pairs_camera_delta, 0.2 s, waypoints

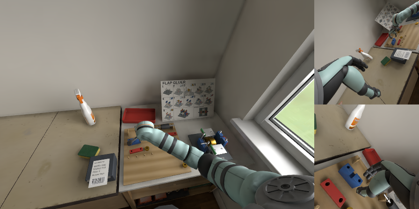R -106 190 695, -4 75 66, -38 -62 68, 33, tips 12 17 105, 17 62 106, 4 63 105. L -479 155 218, -4 75 66, -14 65 -75, 64, tips 13 -1 104, 17 -78 106, 3 -77 105. Base. Head -22 36. Camera 1398, 4 -75 -66

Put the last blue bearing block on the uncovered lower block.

R: position x=-28 y=+3 z=+2 rotation rx=+0.3 ry=+3.4 rz=+2.8 grip=+1 thumb thumb_x=+0 thumb_y=+0 thumb_z=+0 index index_x=+0 index_y=+0 index_z=+0 middle middle_x=+0 middle_y=+0 middle_z=+0 | L: position x=+0 y=+0 z=+0 thumb thumb_x=+0 thumb_y=+0 thumb_z=+0 middle middle_x=+0 middle_y=+0 middle_z=+0 | base forward=+0 left=+0 turn_left=+0.0 | head pan=+0.2 tilt=+0.1
